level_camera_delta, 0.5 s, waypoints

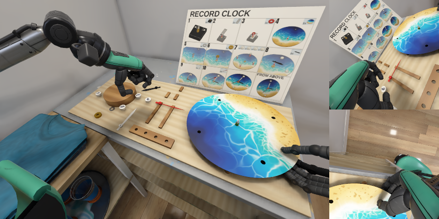R 276 337 145, -45 61 65, 35 79 -50, 12, tips 15 32 125, 21 62 126, 4 57 123, -12 62 122, -28 64 109. L -107 246 332, 0 100 1, -83 1 -55, 19, tips 17 -23 107, 17 -71 108, 6 -44 74, -10 -40 66, -21 -39 59. Base. Head 23 32. Camera 371, -7 71 70, 100 10 0

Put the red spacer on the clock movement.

R521503476500500500507t500500500i500500500m500516505r500499500l500500500 L501500500500500500499t500500500i500500500m500500500r500500500l500500500 B500500500
